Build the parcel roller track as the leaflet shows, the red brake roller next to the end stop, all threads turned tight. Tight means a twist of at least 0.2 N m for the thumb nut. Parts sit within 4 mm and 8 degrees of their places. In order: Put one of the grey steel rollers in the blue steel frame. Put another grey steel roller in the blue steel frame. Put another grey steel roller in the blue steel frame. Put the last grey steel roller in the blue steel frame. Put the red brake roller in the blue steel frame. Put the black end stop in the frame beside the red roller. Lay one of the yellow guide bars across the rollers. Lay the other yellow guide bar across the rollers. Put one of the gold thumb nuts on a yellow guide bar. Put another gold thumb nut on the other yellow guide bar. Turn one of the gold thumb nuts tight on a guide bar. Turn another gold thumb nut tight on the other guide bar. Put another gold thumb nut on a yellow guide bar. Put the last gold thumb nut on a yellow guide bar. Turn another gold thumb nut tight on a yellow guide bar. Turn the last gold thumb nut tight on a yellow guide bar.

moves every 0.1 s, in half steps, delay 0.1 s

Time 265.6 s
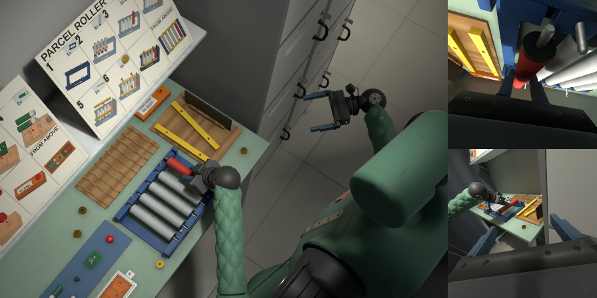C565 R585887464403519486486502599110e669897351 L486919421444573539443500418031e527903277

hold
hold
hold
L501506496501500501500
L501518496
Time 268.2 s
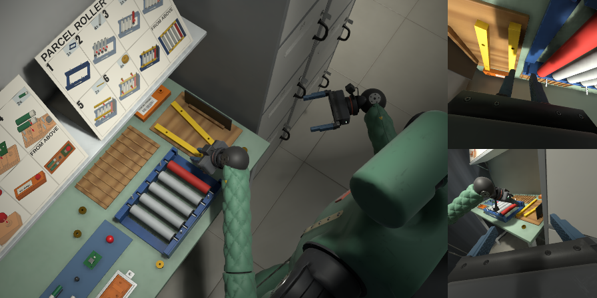C565 R585887464403519486486502599110e669897351 L494914442443572539443500418030e533904301

L539476594e519488601
L540476596e518484602
L540478599e518480602
L537480593e496474596
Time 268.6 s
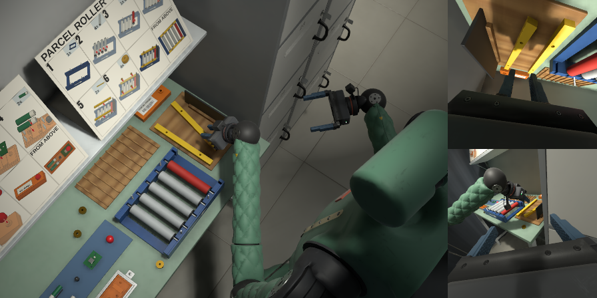C565 R585887464403519486486502599110e669897351 L502910462443572539443500418030e537901321

L534484585e460470586
L522494563e435468566
L509504543e446476545
L501506523e473484527
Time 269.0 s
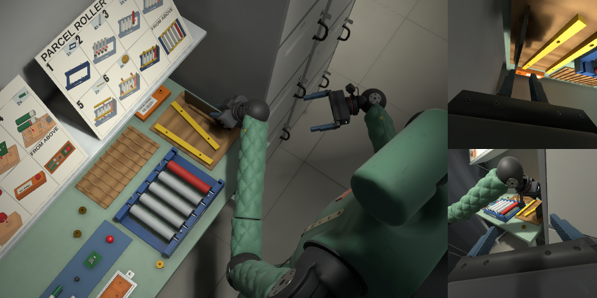C565 R585887464403519486486502599110e669897351 L508908478443572539443500418030e531897333

L502504507
hold
L503496497
hold
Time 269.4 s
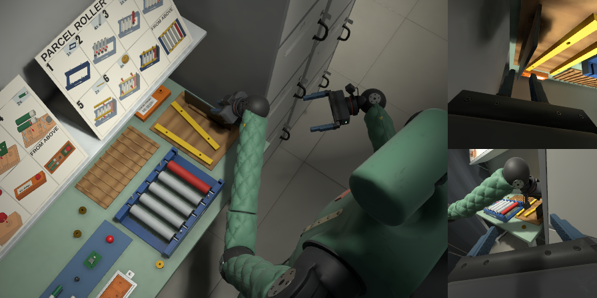C565 R585887464403519486486502599110e669897351 L509910481443572540443500418030e527895336

hold
L490506502
L482516508501500501500
L475526513
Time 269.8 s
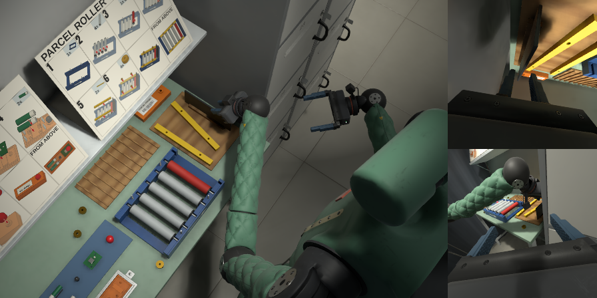C565 R585887464403519486486502599110e669897351 L508911482443572540443500418030e527894336

L474528514
L475526515
L481522512
L483520509
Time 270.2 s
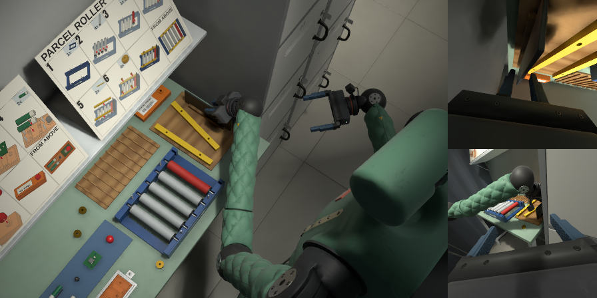C565 R585887464403519486486502599110e669897351 L503916485443572540443500418030e525893338

L486516506
L490508502
hold
L499496499
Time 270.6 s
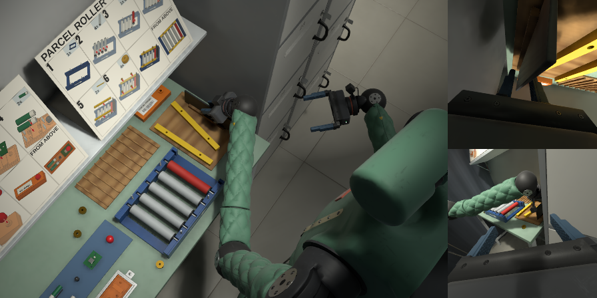C565 R585887464403519486486502599110e669897351 L500920487443572540443500418030e524893339

L501496499500500500470
hold
hold
hold
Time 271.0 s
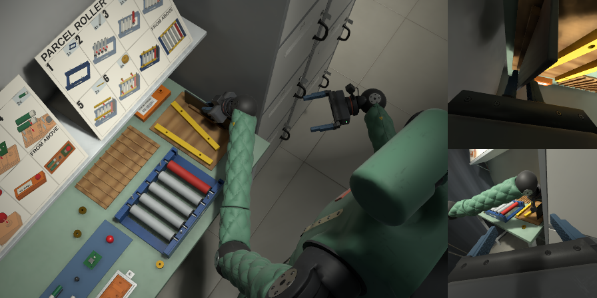C565 R585887464403519486486502599110e669897351 L500920487443572540443500418005e524893339

hold
hold
L500478497
L498458490
L494442462
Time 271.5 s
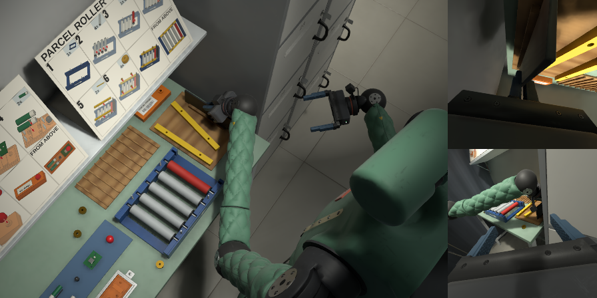C565 R585887464403519486486502599110e669897351 L500918487443572540443500418005e524893339

L489444425
L485456397e486526420
L483472385e488528406
L481484383e487524402
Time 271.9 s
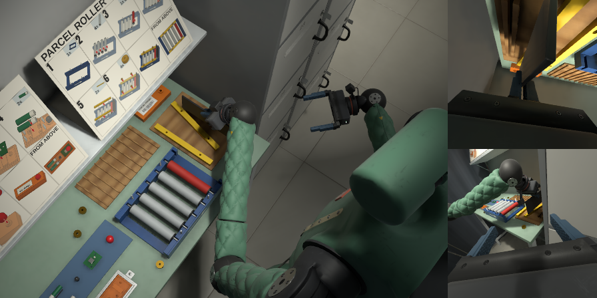C565 R585887464403519486486502599110e669897351 L497908469443572540442501418005e520897324

L480488382e482518398
L481490381e483514393
L481492383e485510395
L483494393e487506404
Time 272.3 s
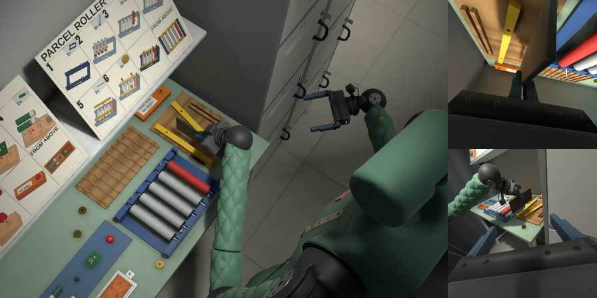C565 R585887464403519486486502599110e669897351 L494906448443572540442500418005e517900308

L487498413e489504420
L491506438e493500442
L495512458e497500459
L498508479e499500480
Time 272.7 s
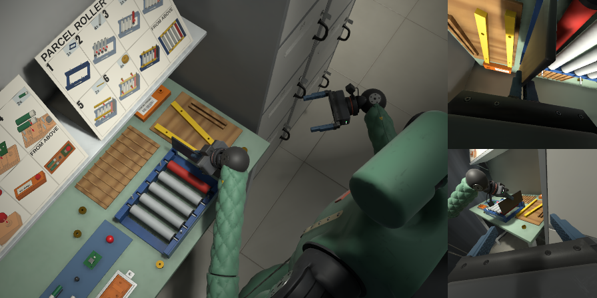C565 R585887464403519486486502599110e669897351 L491907431443572540443500418005e515901288

hold
hold
hold
hold
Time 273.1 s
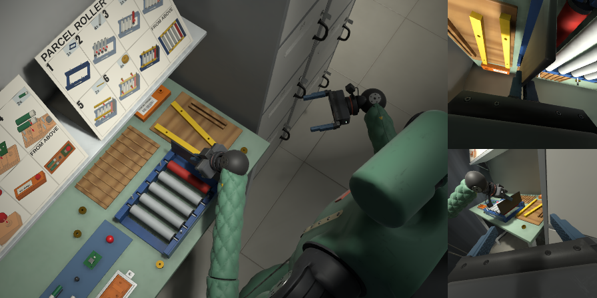C565 R585887464403519486486502599110e669897351 L491908431443572540443500418005e515901287

hold
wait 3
L501504499501500501500
L501510499
L500512497
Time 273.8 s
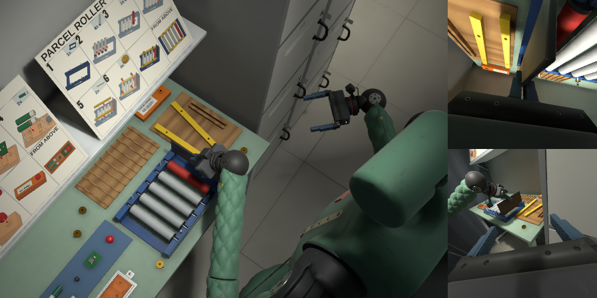C565 R585887464403519486486502599110e669897351 L491909431443571540443500418005e515901287

L500510497
hold
hold
L500498497
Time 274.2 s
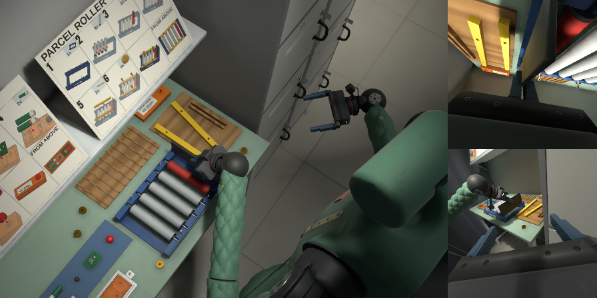C565 R585887464403519486486502599110e669897351 L491911431443571540443500418005e515901286

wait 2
L500506497
L501516496
L501522496
L500522497
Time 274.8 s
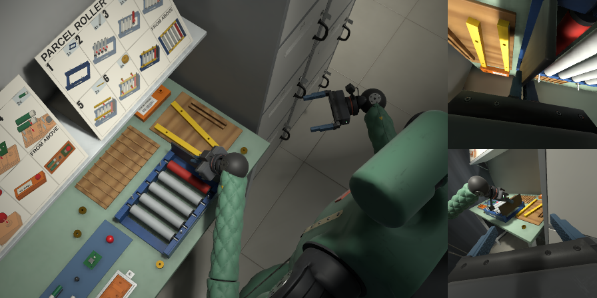C565 R585887464403519486486502599110e669897351 L491914431443571540443500418005e515901285

L500522497
L500520497
hold
hold
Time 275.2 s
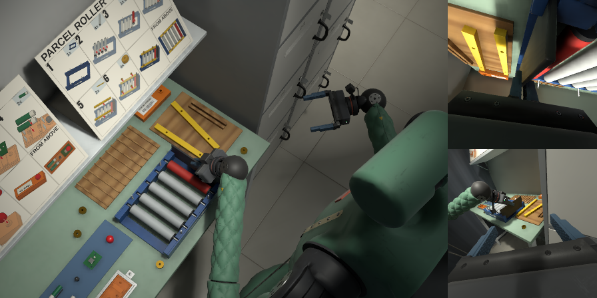C565 R585887464403519486486502599110e669897351 L491918431443571540443500418005e516901285

hold
L501498499500500500516
hold
hold
L500498497
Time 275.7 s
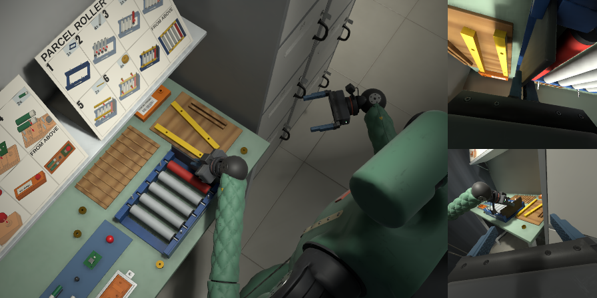C565 R585887464403519486486502599110e669897351 L491918431443571540443500418013e516901285

hold
hold
L500488497
L500470497
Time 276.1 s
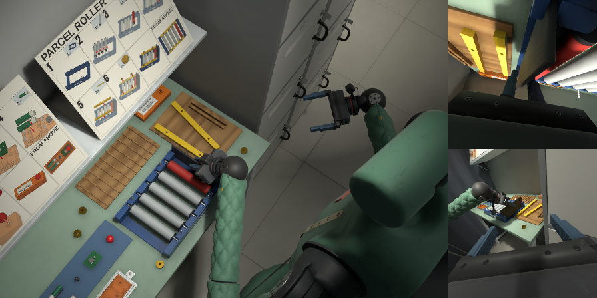C565 R585887464403519486486502599110e669897351 L491919431443571540443500418021e516901285

L500446500504498498500e503502511
L500428503511494497500
L503428506525482487521
L505440507540466474500
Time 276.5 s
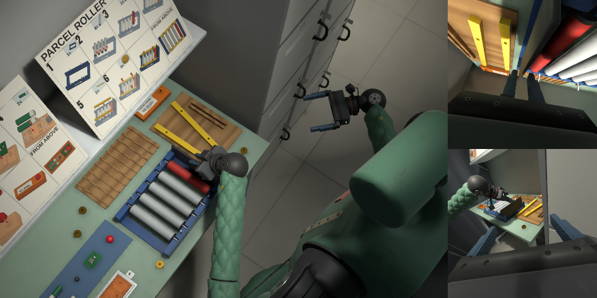C565 R585887464403519486486502599110e669897351 L491908431443570542445505416021e518902287

L505454507549454464500
L502458507550446456500e616518532
L503462508546446455500e623512546
L505462510544444451500e626506560
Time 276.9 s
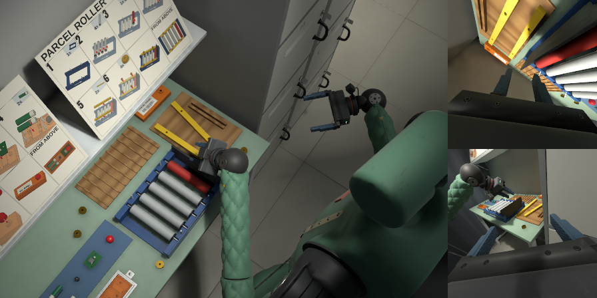C565 R585887464403519486486502599110e669897351 L491898433448571547481544412042e540905292

L505462513543444453500e621498566
L504460520546444455500e617492571
L506460529546444458500e557492557
L506464541548444459500e491496540
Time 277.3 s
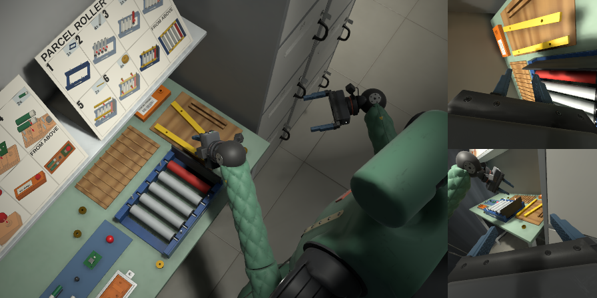C565 R585887464403519486486502599110e669897351 L493891437453572550532567433042e561904305

L506472556548444459500e452498535
L508486566546446458500e448496539
L511500572544442454500e447494544
L512518565540444453500e452492538
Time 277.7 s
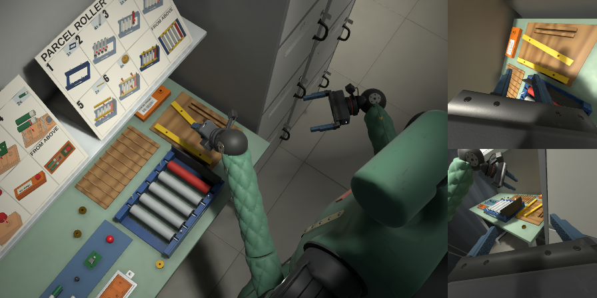C565 R584887464403519486486502599110e669897351 L494887448453570554568568472042e554904310

L510532555539442451500e456494530
L509544543536440451500e479494527
L507556534534438450500e481496524
L507566528532438450500e478494518
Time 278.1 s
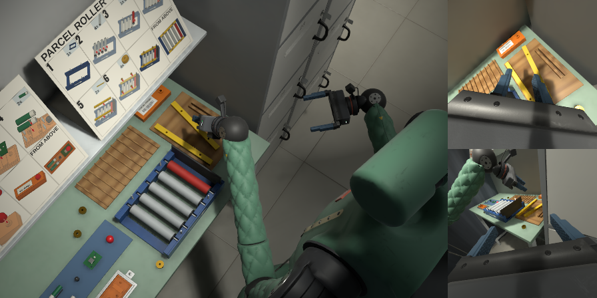C565 R585887464403519486486502599110e669897351 L496895461455571553589537527042e546902318

L501568523529440456500e485496519
L498560520525448463500e490494520
L497558519516462474500e471496514
L492554517508482488500e459494509
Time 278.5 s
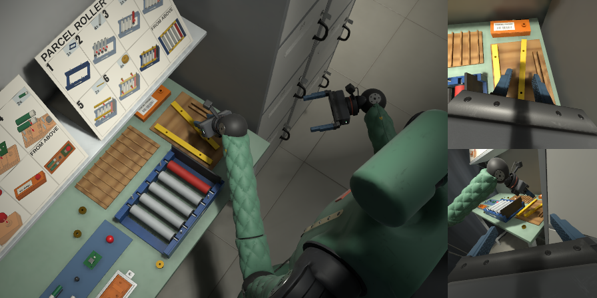C565 R585887464403519486486502599110e669897351 L497907466455575550579506561042e544902320

L488552516
L489544512
L493528507
hold
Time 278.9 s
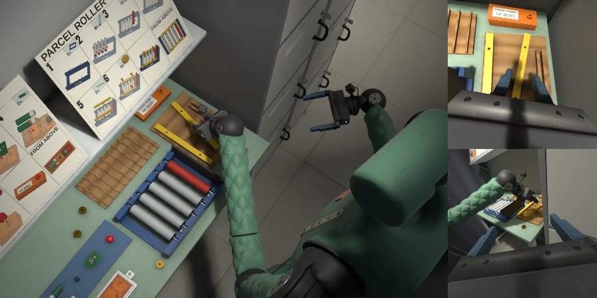C565 R584887464403519486486502599110e669897351 L494918470455575548573500568042e539901321

L499498499
hold
hold
L493506505
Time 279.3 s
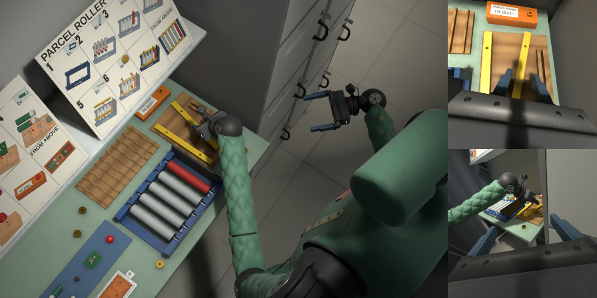C565 R585887464403519486486502599110e669897351 L494920470456575549574500568042e539901321

L485518511499500499500
L480528517
L477530520
L481528518
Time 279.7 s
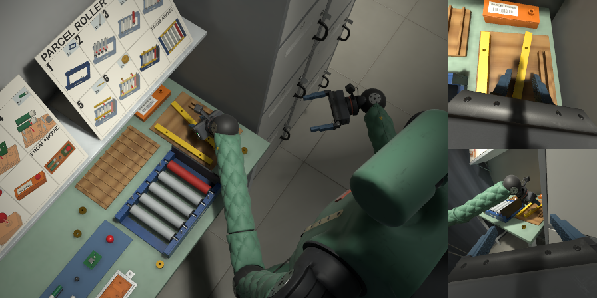C565 R585887464403519486486502599110e669897351 L490925474456576548574500568042e537900324

L484524515
L486520512
L488516511
L493508505
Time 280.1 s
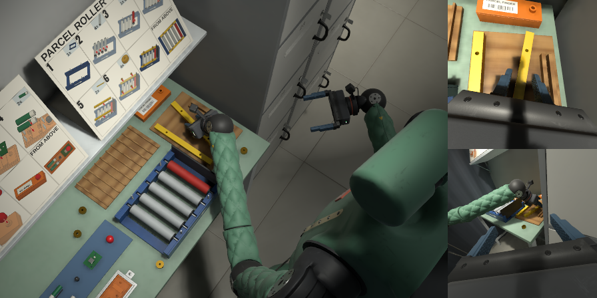C565 R585887464403519486486502599110e669897351 L487930477456576548574500568042e535899327

hold
hold
L501498496500500500460
L500498497500500500460
L500496497500500500460
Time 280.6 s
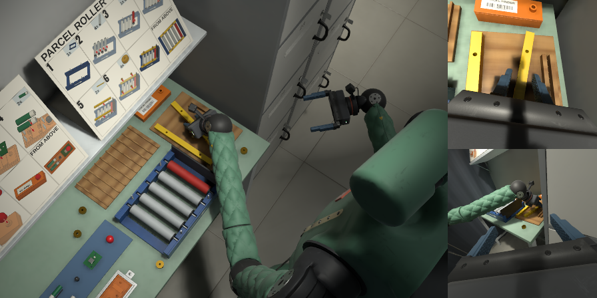C565 R585887464403519486486502599110e669897351 L487931478456576548574500568037e535899327

L500496497500500500474
hold
hold
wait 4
L500478497
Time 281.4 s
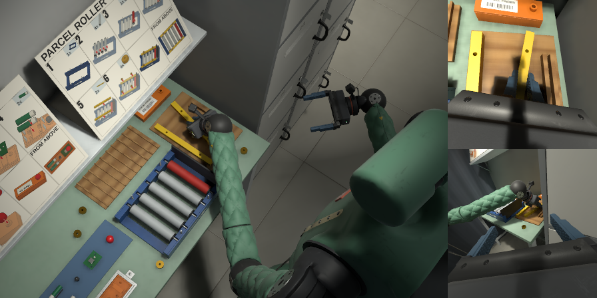C565 R585887464403519486486502599110e669897351 L487931478456576548574500568019e535899327

L500454497
L498424496e486496509
L494408489500502500500
L485408478500508500500
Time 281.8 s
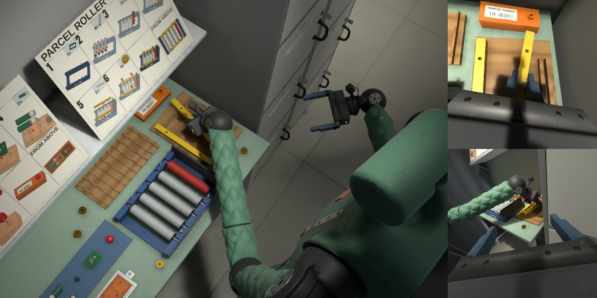C565 R585887464403519486486502599110e669897351 L487921477456576548574500567019e533899328

L479424467500514500500
L474446460500524500500
L472466459500534500500
L471480455501540499500
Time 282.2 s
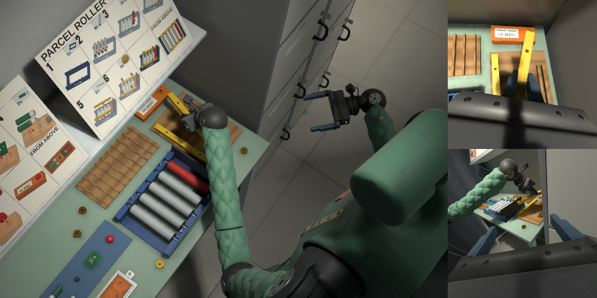C565 R585887464403519486486502599110e669897351 L482907471463576553582500557019e523899320

L471488452501540499500
L468494446500540500500
L467496444500540500500
L466496442501540499500
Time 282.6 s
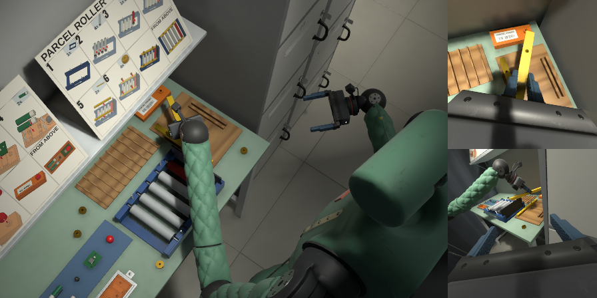C565 R585887464403519486486502599110e669897351 L476906461479576561595500532019e507897306

L464498441501538499500
L463498440500540500500
L463498440500540500500
L464498441500540500500
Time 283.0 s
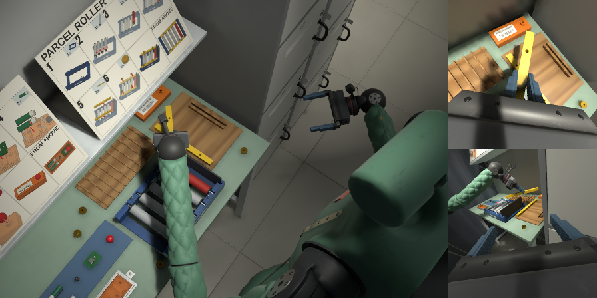C565 R585887464403519486486502599110e669897351 L468906450497576565600500504019e490892291

L464498441501538499500
L466498439501538499500
L466498439500538500500
L469498442500540500500
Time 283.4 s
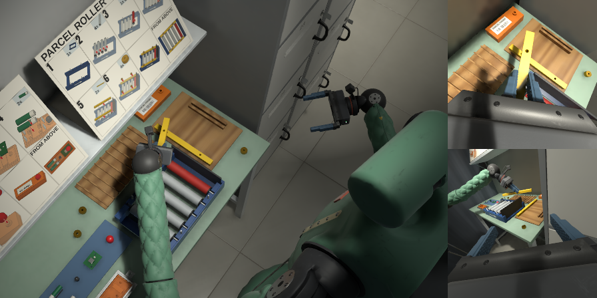C565 R584887464403519486486502599110e669897351 L461906438515576564597500477019e476883280

L472498445500540500500
L475500453500538500500
L478502459500536500500
L483506463500526500500
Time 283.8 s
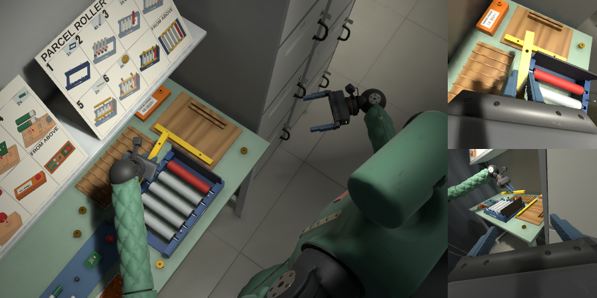C565 R584887464403519486486502599110e669897351 L455906428530576558589500454019e469877274

L480512466500516500500
L487520475500508500500
L492524482
L497518492
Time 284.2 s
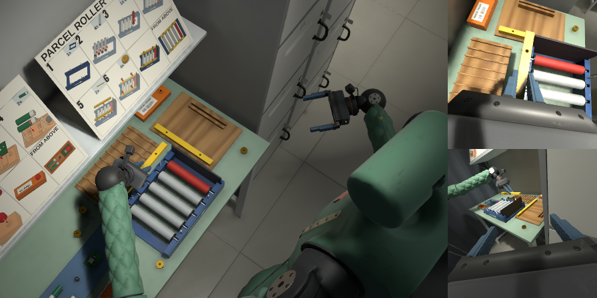C565 R584887464403519486486502599110e669897351 L451910421538575554582500442019e465874270

hold
hold
hold
hold
hold
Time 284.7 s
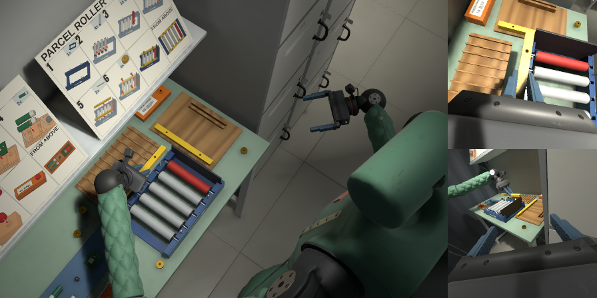C565 R584887464403519486486502599110e669897351 L451912421538575554582500442019e466874270

L504496501
hold
L504496501
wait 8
L514500491499500501500
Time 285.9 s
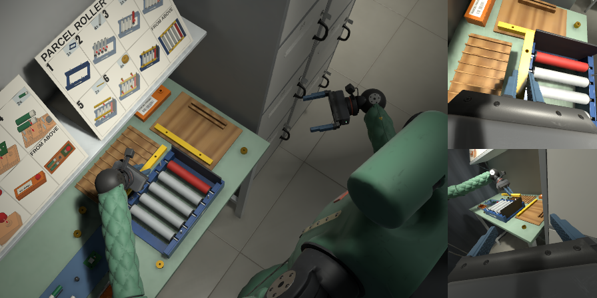C565 R584887464403519486486502599110e669897351 L451912421538575554582500442019e466875271

L525502485
L525506485
L514510491
L506512497
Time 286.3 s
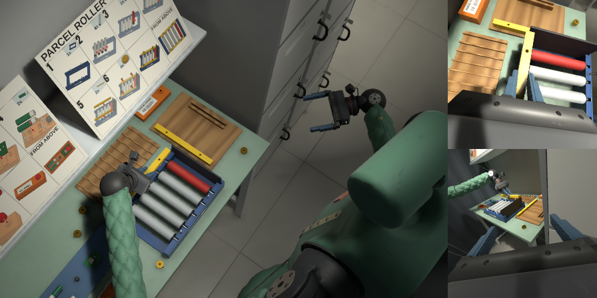C565 R584887464403519486486502599110e669897351 L455913419537576553582500442019e467875268

L503512500
hold
hold
L501496499
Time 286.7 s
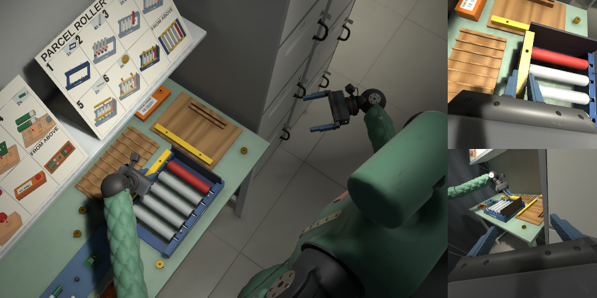C565 R584887464403519486486502599110e669897351 L455915419537576553582500442019e468876268

hold
L501498499
L501508499
L503518500
L503524500
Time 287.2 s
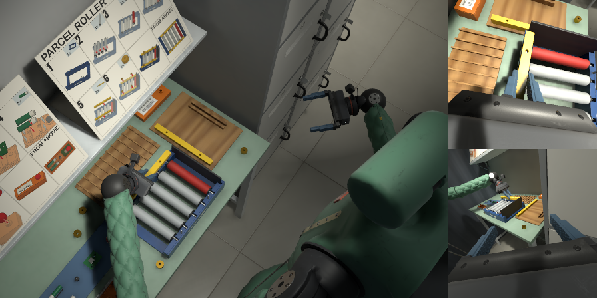C565 R584887464403519486486502599110e669897351 L455917419537576553582500442019e468876268

L503522500
L501512499
hold
hold
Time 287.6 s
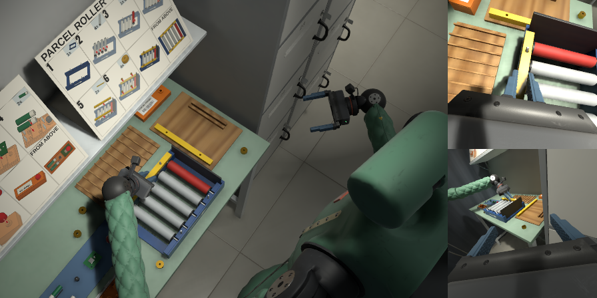C565 R584887464403519486486502599110e669897351 L455921419537576553582500442019e469877268

hold
L503498500501500501511
hold
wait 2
L501486499
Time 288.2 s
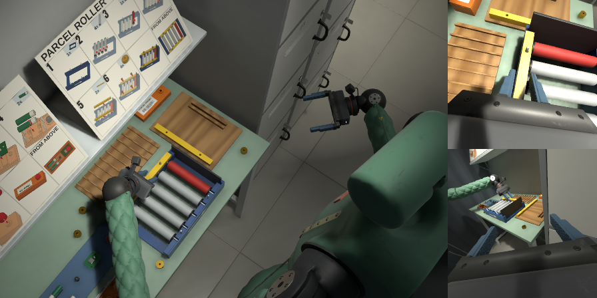C565 R584887464403519486486502599110e669897351 L455921419537576554582501442030e469877268

L501468499
L506446505499498501512
L513432515497494500500
L517436520497484500500
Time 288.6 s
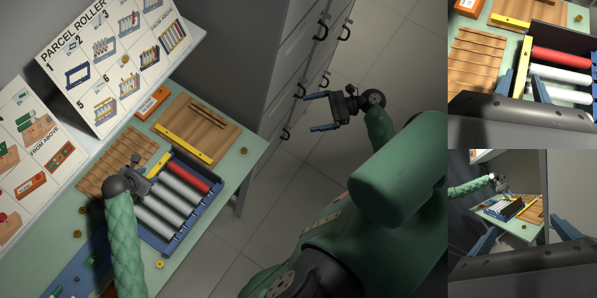C565 R584887464403519486486502599110e669897351 L455914419536576554582501443042e467875268

L517456523496472502500
L520480523494464503500
L521488527493462505500
L523494529493462502500e537530531
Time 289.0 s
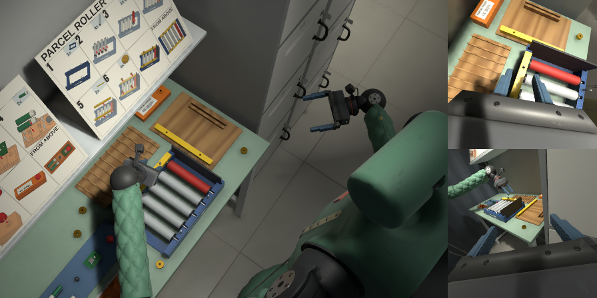C565 R584887464403519486486502599110e669897351 L458907423526578557591500458042e469877269

L524496530493462502500e543534536
L525500528493462502500
L524498530493460502500
L524500530492460500500
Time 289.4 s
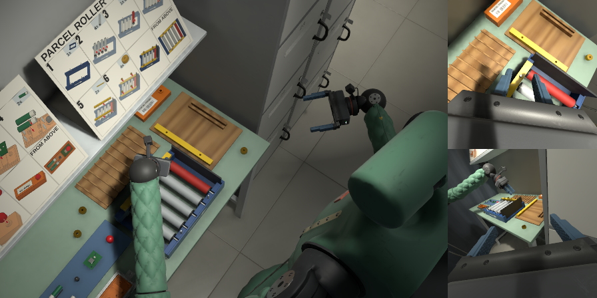C565 R584887464403519486486502599110e669897351 L462906429509581557599500484042e477883275

L525498528492462500500
L525498528492462500500
L527498527493462499500
L527498527493460499500
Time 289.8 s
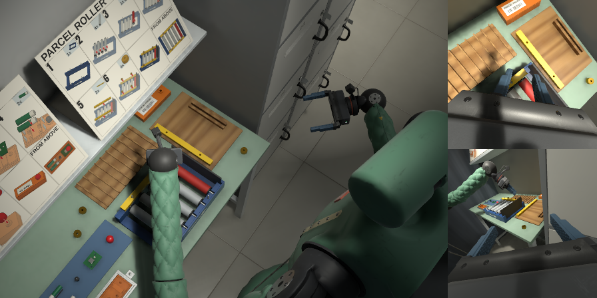C565 R584887464403519486486502599110e669897351 L467906436494585553599500512042e486889285

L527498527493460499500
L525498526493462499500
L525498526491462498500
L525498526493462496500
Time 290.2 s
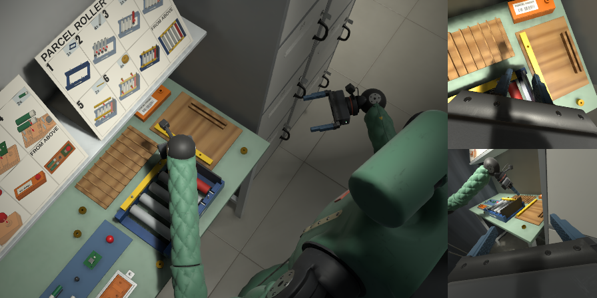C565 R585887464403519486486502599110e669897351 L473907442480588544591500542042e500895300

L525498526493460496500
L525500523493460496500
L524502521496460496500
L522504517496462496500
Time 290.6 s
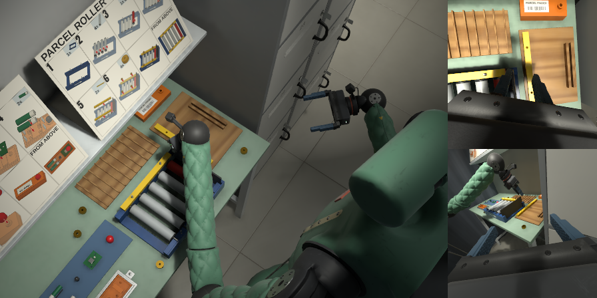C565 R585887464403519486486502599110e669897351 L478907447473590533578500563042e508897310

L516508515494464495500
L513518515496472496500
L511532518499482499500
L505540515
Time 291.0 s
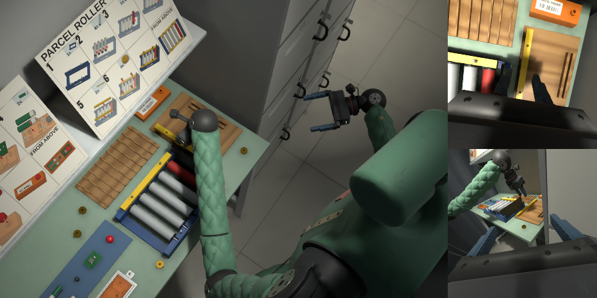C565 R585887464403519486486502599110e669897351 L482910452469592522559501581042e519898321

L499542510500498500500
L496532504
hold
hold
